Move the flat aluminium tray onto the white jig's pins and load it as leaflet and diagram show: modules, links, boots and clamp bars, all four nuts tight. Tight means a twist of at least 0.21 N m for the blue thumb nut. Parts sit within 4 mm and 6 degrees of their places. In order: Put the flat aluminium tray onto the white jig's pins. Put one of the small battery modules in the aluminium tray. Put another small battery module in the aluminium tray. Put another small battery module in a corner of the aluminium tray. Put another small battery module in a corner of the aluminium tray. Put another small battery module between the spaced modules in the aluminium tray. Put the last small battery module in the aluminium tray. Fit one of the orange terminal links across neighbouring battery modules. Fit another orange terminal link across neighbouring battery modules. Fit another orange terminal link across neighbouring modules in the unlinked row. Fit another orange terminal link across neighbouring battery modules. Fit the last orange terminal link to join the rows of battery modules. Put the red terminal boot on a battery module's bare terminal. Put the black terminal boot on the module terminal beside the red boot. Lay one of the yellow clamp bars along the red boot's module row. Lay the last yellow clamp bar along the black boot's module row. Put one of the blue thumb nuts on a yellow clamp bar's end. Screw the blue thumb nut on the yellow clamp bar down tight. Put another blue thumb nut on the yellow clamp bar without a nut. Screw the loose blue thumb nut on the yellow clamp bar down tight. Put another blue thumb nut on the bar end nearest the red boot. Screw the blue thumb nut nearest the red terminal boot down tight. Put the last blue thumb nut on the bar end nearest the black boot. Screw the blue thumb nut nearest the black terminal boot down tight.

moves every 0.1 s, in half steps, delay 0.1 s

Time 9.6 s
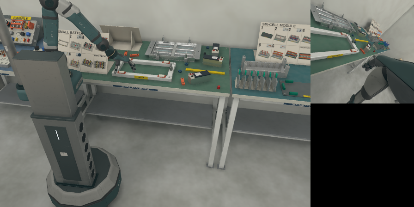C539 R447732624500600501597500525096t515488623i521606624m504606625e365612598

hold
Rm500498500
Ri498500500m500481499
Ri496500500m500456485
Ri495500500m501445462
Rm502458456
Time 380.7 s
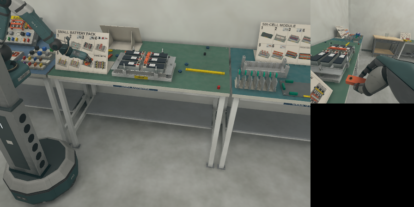C539 R383730654527581551591496458008t516530625i516562625m507545563e293617627

B500501513
B500501508
hold
hold
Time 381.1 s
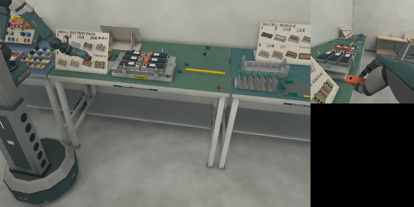C539 R381730658525581552592496462008t516530625i516562625m507545563e292617628

hold
R526502508 B500500500
R555506517
R580510527500498500500
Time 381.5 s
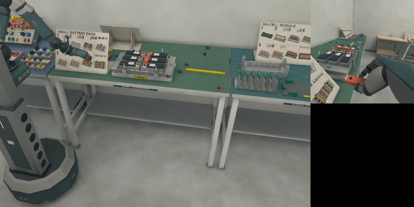C539 R385730660525581552592496462008t516530625i516562625m507545563e297619629

R591512530t501509497i501493498
R595510531t501510497i501491498
R598510531500498500500t501512497i501490497
R598510531t501512496i502488496m500501499
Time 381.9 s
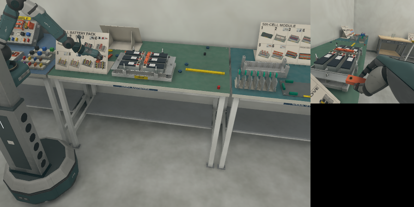C539 R402732665524582552593496463008t516531624i516562625m507544563e307625632

R598510531t501514496i502486495
R598510531500498497500i502486495
R600510529
R600510529
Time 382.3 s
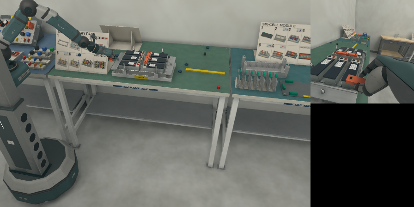C539 R423735673523582552593496464008t517531624i515562625m507545562e320636636

R598510528
R598510528
R597510529
R595510528
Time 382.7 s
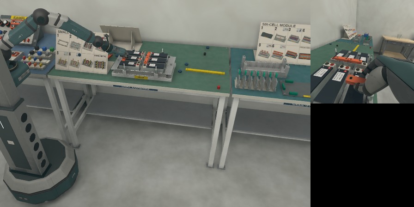C539 R445737679523582552593496465008t517531624i515561625m507545562e332651639

R591508527499500499500
R571506521
R548504513500500497500
R524500504
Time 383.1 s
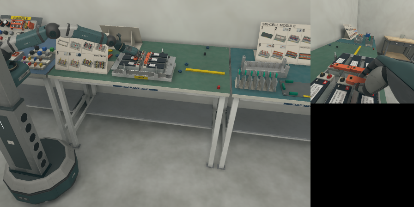C539 R464740686522582552594497465008t517531624i515561625m507545562e343679643

R508500500t500512496i502489496
Rt500511497i502490497
Rt499506499i501495499
hold
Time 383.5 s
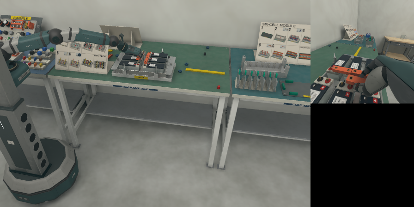C539 R466740686523582552594496465008t516531624i516562625m507545562e343681643

R499502501493494499500m500499501
R499506504486488500500t500506498
R500510503
R501512501497498500500
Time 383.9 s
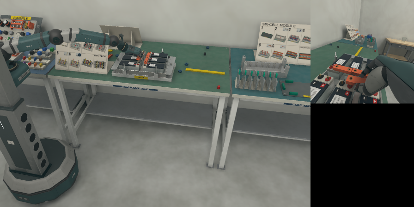C539 R466741687521585548595494471008t515530624i516563625m507545563e344684643

R500512500
R499514501
R499518501
R500518500
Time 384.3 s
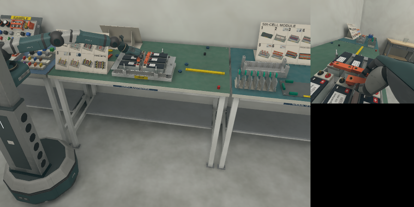C539 R466744687520585548595494471008t515530624i516563625m507544563e344686643

R500512500
hold
hold
hold
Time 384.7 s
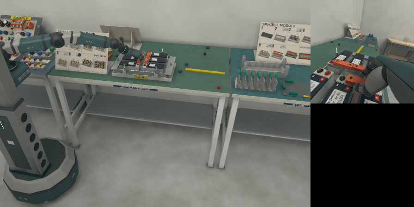C539 R466746687521585548595494471008t516531624i516563625m507544563e344687643

hold
R500502500
hold
hold
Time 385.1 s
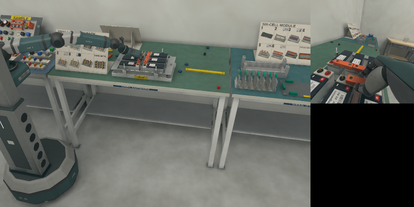C539 R466746687521585548595494471008t516531624i516563625m507544563e344688643

Rt500504499i500495498
Rt500501500i500498500
Rt500499500i500501500
Rt500497500i500503500
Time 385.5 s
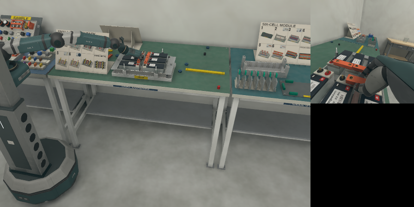C539 R466746687520585548595494471009t516530624i515563625m507544563e344688643

Rt500496500i500503500
Rt500497500
Ri500502500m500499503
Ri500502500m500500506
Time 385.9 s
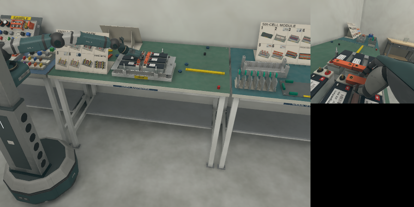C539 R466747687520585548595494471014t516527624i515566625m507544563e344688643

R500494500t500495500i500506500m500499507
R497470500t500491500i500509500m499500503
R490446496m499500502
R466454489m499500504
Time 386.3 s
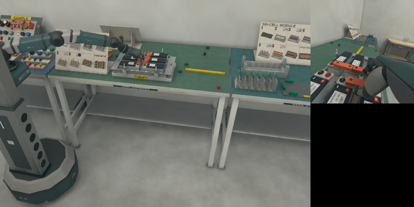C539 R466742687521585548595494471023t515521624i515574625m506543570e344685643

R442476480
R425488474m500500503
R410496472t500499500
R402500469
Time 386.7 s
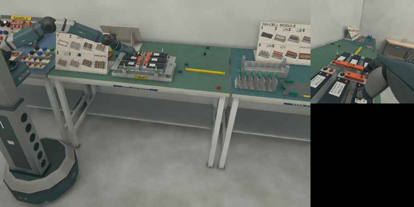C539 R450737681521585548595493470027t515518624i515576625m506543574e335656640

R399500466
R398500468
R399502469500500503500
R400502471
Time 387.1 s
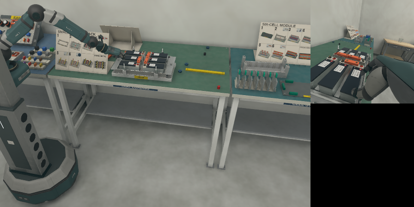C539 R428737674522585548595493470028t515517624i515576625m506543574e323639637

R399500469499500501500
R399500469
R399502469500500503500
R402502469500502503500
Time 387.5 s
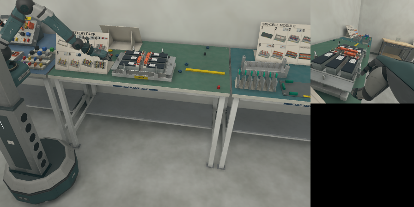C539 R408737667522585548595493469028t515517624i515576625m506543574e315631634

R402502469
R405512472
R418538476
R439566483
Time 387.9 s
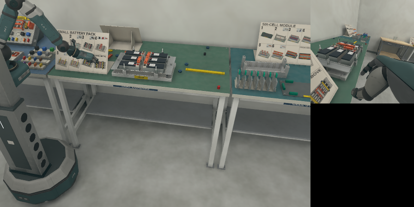C539 R385740660522585547595493468028t515517624i515576625m506543574e304623631

R469586492
R490588499
R497574500500500500500
R499550499
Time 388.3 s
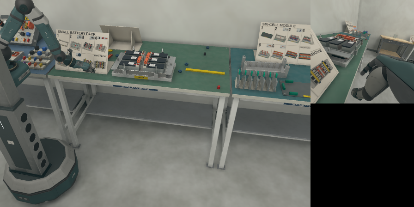C539 R381758659522585547595493468028t515517624i515576625m506543574e317632634

R501522499
hold
hold
hold
hold
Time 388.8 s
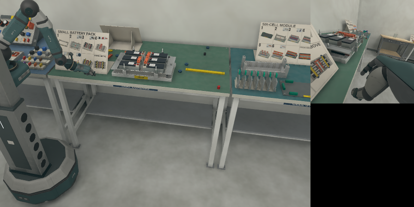C539 R381761659522585547595493468028t515517624i515576625m506543574e320635634

B500500499
B500500495
B500500489
B500500481
B500500474
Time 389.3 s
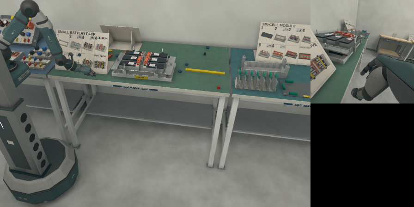C539 R383761655523585546594493465028t515517624i515576625m506543574e320635633

B500500468
B500500462
B500500455
R500500497 B500500450
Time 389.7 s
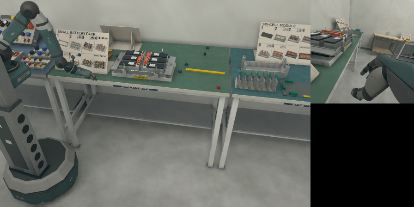C539 R388761640529585544589493455028t515517624i515576625m506543574e323635625

B500500445
B500500440
B500500434
B500500431
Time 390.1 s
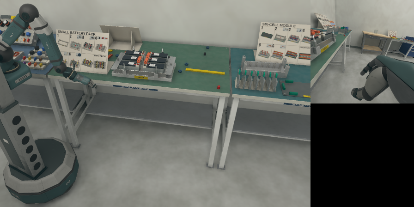C539 R392761616536585538579493440028t515517624i515576625m506543574e326635613

B500500427
B500500424
B500500421
B500500419
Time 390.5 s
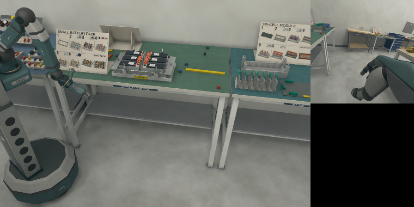C539 R391761590543585530566493425028t515517624i515576625m506543574e326635602

R500500498 B501500418
B501500417
B500500416
B500500416
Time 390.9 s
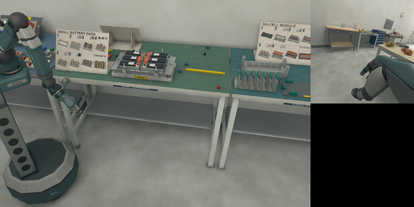C539 R383761557549585518545493411028t515517624i515576625m506543574e323635585

B500500417
B500500418
B500500420
B500500422
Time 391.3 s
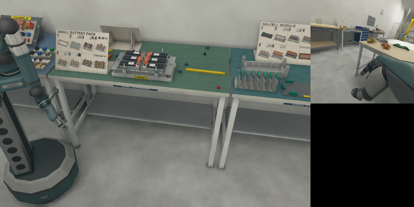C539 R365761524552585504518493402028t515517624i515576625m506543574e314635567

B500500424
B500500428
B500500432
B500500437
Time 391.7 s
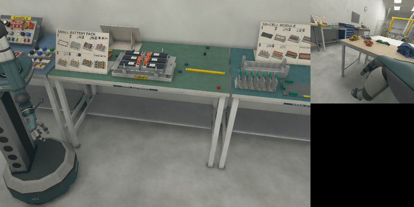C539 R347761505552585493499493400028t515517624i515576625m506543574e306635558

B500500442
B500500447
R501500502 B500500452
B500500458
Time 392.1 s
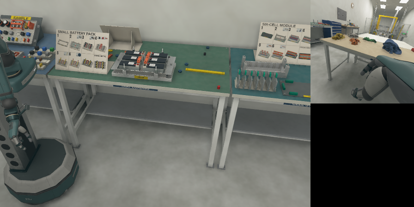C539 R326761490549585484480493402028t515517624i515576625m506543574e295635549

B500500464
B500500470
B500500476
B500500483
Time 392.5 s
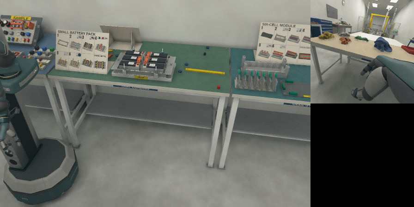C539 R315761485548585479471493405028t515517624i515576625m506543574e289635546

R501500501 B500500491
hold
hold
hold
B502500500
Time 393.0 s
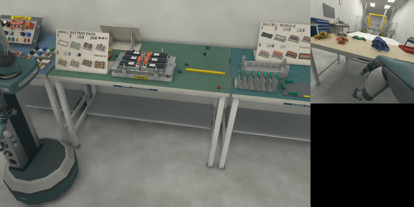C539 R313761484547585478469493405028t515517624i515576625m506543574e288635545

B506500501
B512500502
B518500504
B524500505
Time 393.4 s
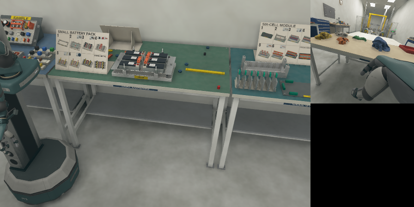C539 R317761483548585479469493405028t515517624i515576625m506543574e294635544

B530500506
B535500507
B540500508
B545500509
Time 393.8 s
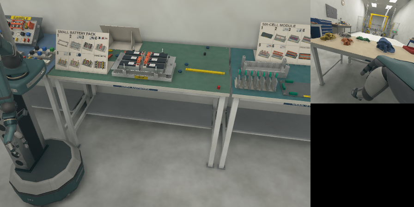C539 R333761482548585480471493404028t515517624i515576625m506543574e309635542

B550500510
B554501511
B558501512
B561501511
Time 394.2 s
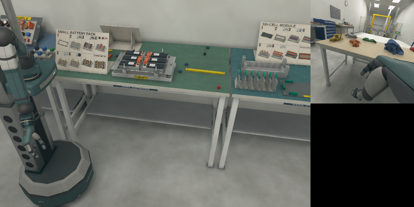C539 R359761480549585481475493404028t515517624i515576625m506543574e335635539

B564501511
B567501512
B569501512
B571501513
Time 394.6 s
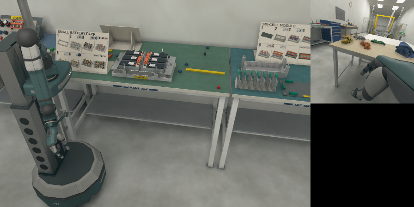C539 R387761479549585483478493403028t515517624i515576625m506543574e357635538

B573501514
B573501514
B573501514
B573501514
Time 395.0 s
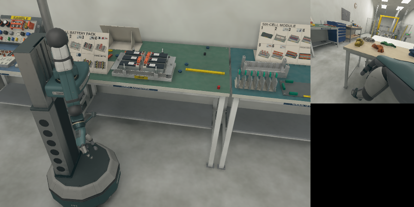C539 R428761478550585485482493402028t515517624i515576625m506543574e400635536

B573501514
B572501514
B570501513
B568501513
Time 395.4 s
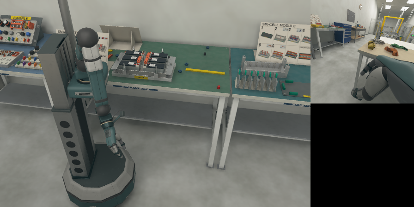C539 R461761480550585487486493401028t515517624i515576625m506543574e426635536

B566501512
B562501511
B559500511
B556500510
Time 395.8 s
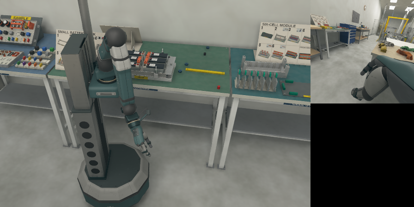C539 R497761483551585489490493401028t515517624i515576625m506543574e463635537

B552501511
B547501511
B542500507
B537500505
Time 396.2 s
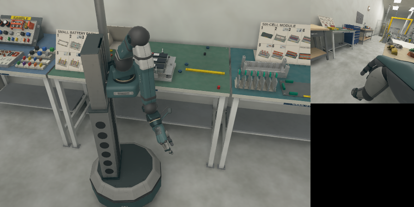C539 R520761486551585491493493400028t515517624i515576625m506543574e481635539

B532500507
B527500506
B521500505
B515500504
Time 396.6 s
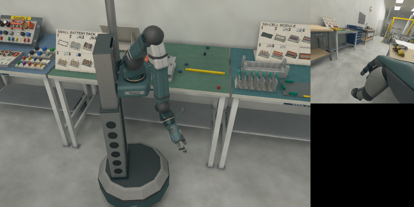C539 R538761488551585491495493400028t515517624i515576625m506543574e499635541

B509500502
hold
hold
hold
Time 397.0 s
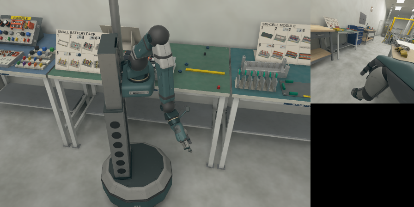C539 R541761488551585492495493400028t515517624i515576625m506543574e501635541

R524500518499490503500
R552500537497480506500
R572500553495472507500
R585498562495468507500
